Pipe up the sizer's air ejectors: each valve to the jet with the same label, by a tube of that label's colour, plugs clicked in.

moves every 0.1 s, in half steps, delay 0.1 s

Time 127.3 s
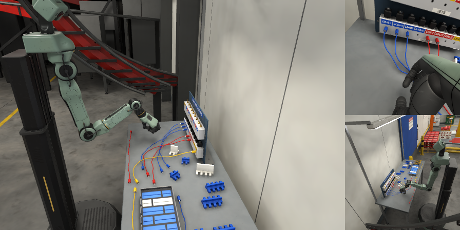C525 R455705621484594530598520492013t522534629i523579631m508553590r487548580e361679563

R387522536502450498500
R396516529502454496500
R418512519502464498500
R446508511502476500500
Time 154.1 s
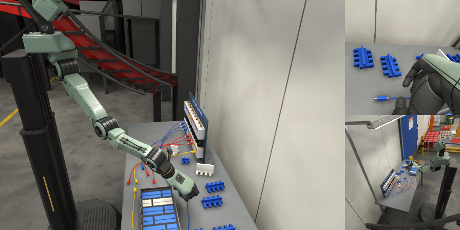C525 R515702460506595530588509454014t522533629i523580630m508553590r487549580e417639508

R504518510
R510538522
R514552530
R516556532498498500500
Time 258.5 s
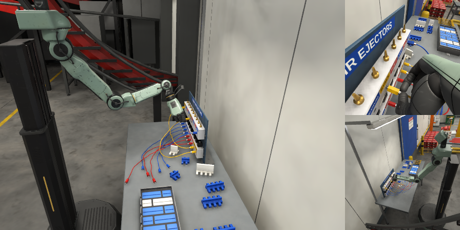C525 R520673598541589523513519403000t521545629i525565632m508553580r486549571e411632582

Rm500501497r500501497
hold
hold
R514492508r500502499
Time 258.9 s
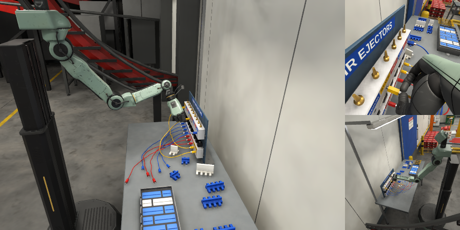C525 R521673598541589523513519403000t520546629i525565632m508554576r486550568e411632582

R516488508
R518488508
R520490510
R522494510
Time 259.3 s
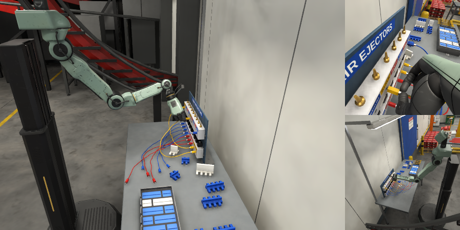C525 R521672598541589523513519403000t521545629i525565632m508554576r486552567e412632583

R524496512
hold
hold
hold
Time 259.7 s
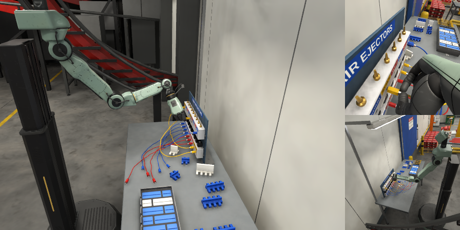C525 R521671598541589522512519403000t521545629i525565632m508554576r486552567e412631583

hold
R520498508
R518498508
R520498508
R522496510
R526496512
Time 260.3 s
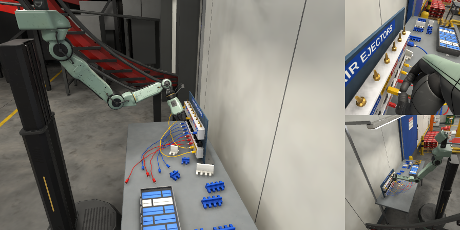C525 R521671598541589523512519403000t521545629i525565632m508554576r486552567e412631583

hold
R528496512
hold
hold
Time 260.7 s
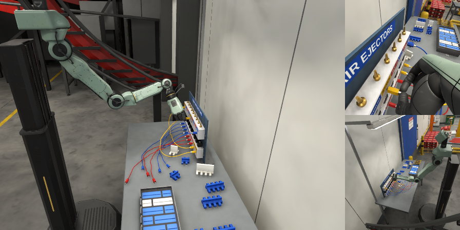C525 R521671598540589522512519403000t521546629i525565632m508554576r486552567e413631583

R526500512
R526502512
R528504512
hold
R530504514
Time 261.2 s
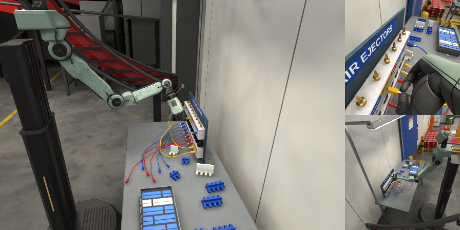C525 R521671598541589522512519403000t521545629i525565631m508554576r486552567e413631583

hold
hold
R524498512
hold
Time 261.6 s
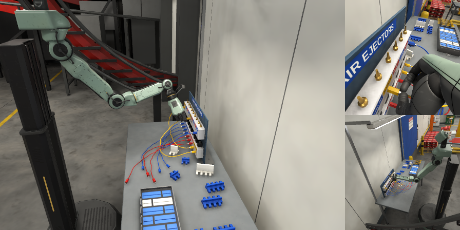C525 R522672598541589522512519403000t520546629i525565631m508554576r486552567e413631583

hold
R516496508t504515491i504484490r500499501
R508498504t503505496i501495495m500499505r500498505
R502500502t502492499i499509498m500501508r500499506
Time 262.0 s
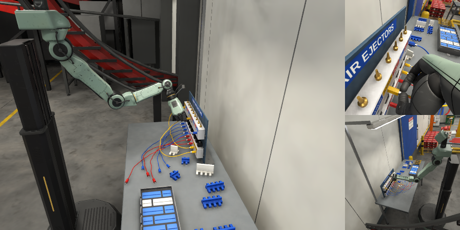C525 R522672598541588523513519403000t520545629i525565631m508553577r486551569e412631583

R496500500t502488500i499514499m500499512r500497509
R484494496t501486502i498515501r500498508
R470488494t500493501i499508501
R460474489500502500500i500502500
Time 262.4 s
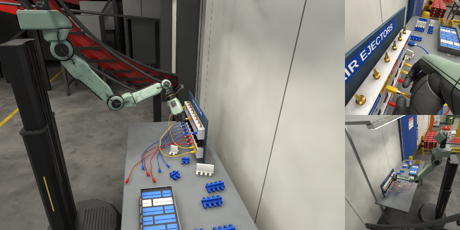C525 R519671597541588523514519403014t522533629i523580630m508552589r486548579e409634582

R456464477500506500500i500499500
R461480443502518504500
R463506405504530506500
R460522383504538506500
